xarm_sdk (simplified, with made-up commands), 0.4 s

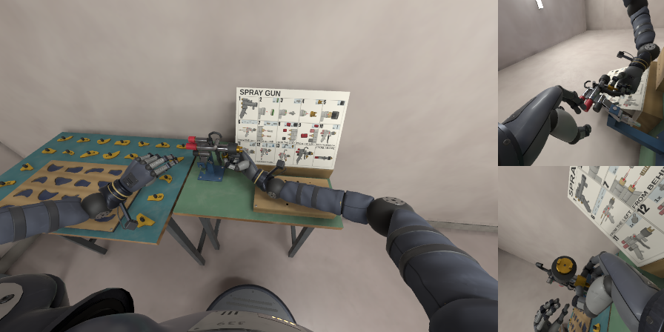R 532 155 980, -23 92 31, 97 24 0, 7, tips 17 31 107, 18 61 107, 7 45 63, -10 41 56, -22 41 51. L 469 314 990, 89 -38 -26, 4 63 -78, 30, tips 15 -25 125, 24 -70 125, 6 -69 126, -10 -40 66, -21 -40 59. Base. Camera 128 9 1393, 67 8 -74, 12 -99 0
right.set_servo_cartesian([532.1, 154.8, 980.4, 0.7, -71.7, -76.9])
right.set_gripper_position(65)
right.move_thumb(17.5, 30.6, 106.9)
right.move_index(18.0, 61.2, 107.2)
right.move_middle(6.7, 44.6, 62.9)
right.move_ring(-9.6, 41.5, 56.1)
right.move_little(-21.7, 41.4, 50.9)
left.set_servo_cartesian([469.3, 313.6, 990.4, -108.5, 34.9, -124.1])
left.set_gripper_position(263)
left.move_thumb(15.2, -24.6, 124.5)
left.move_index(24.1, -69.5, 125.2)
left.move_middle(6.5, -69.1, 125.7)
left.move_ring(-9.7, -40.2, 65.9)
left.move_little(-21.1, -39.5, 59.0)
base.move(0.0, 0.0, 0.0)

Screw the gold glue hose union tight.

right.set_servo_cartesian([529.7, 154.8, 981.1, -1.4, -72.3, -57.3])
right.set_gripper_position(0)
right.move_thumb(19.4, 44.7, 99.5)
right.move_index(21.0, 47.6, 100.0)
right.move_middle(6.7, 44.7, 62.8)
right.move_ring(-10.2, 42.5, 55.7)
right.move_little(-21.4, 41.4, 50.7)
left.set_servo_cartesian([469.5, 314.2, 990.0, -108.5, 34.9, -124.2])
left.set_gripper_position(260)
left.move_thumb(15.3, -24.6, 124.5)
left.move_middle(6.5, -69.1, 125.6)
left.move_ring(-9.8, -40.1, 65.5)
left.move_little(-20.8, -39.5, 59.1)
